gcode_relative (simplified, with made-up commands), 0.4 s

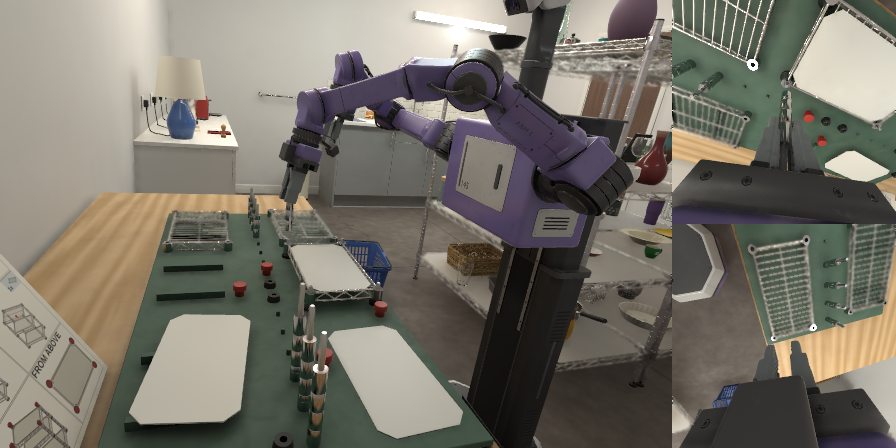R 444 -297 262, 21 0 -98, 98 3 21, 20. L 583 -60 163, 25 8 -97, -29 96 0, 16. Base. Camera 728 832 407, -27 -91 -32, -96 25 10

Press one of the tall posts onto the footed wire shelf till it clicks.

T1 G91 G1 X0.0 Y0.0 Z0.5
T2 G91 G1 X0.0 Y-0.6 Z-0.2 A0.3 B0.1 C-0.4 S0.0
